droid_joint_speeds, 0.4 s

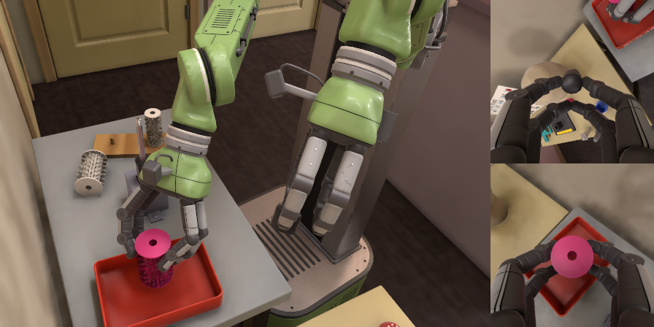R joints -45 16 31 40 6 -59 120, 560 237 95, 51 33 -80, 56 -83 2, 33, tips 19 -24 146, 18 25 146, -18 26 146, -18 -26 146. L joints 27 -29 45 112 144 112 158, 444 385 251, 51 26 -82, -59 -58 -55, 23, tips 18 19 147, 18 -20 146, -18 -7 143, -18 5 143. Torso joints 796. Base. Camera 682 576 591, -46 -58 -67, -82 56 7

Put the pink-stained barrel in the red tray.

[-0.02, 0.22, -0.28, -0.22, -0.16, 0.30, 0.02, 0.86, 0.000, 0.000, 0.000, 0.000, 0.000, 0.000, 0.000, 0.000, 0.000, 0.000, 0.000, 0.000, 0.00, 0.00, 0.00, 0.00, 0.00, 0.00, 0.00, 0.94, 0.000, 0.000, 0.000, 0.000, 0.000, 0.000, 0.000, 0.000, 0.000, 0.000, 0.000, 0.000, 0.000, 0.000, 0.000, 0.000]
